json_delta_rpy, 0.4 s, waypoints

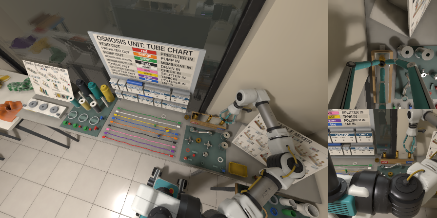R 659 -244 94, 0 0 -100, -91 41 0, 21, tips 0 -16 199, 15 8 199, -14 8 199. Base. Camera 100 16 973, 47 19 -86, 36 -93 -1

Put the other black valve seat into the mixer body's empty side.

{"arm": {"position": {"x": 0.7, "y": 0.5, "z": 1.4}, "grip": 0.05, "thumb": {"thumb_x": 0.0, "thumb_y": 4.4, "thumb_z": 0.0}, "index": {"index_x": -5.1, "index_y": -2.5, "index_z": 0.0}, "middle": {"middle_x": 5.2, "middle_y": -2.6, "middle_z": 0.0}}, "base": {"forward": -0.1, "left": 0.1, "turn_left": 0.0}}
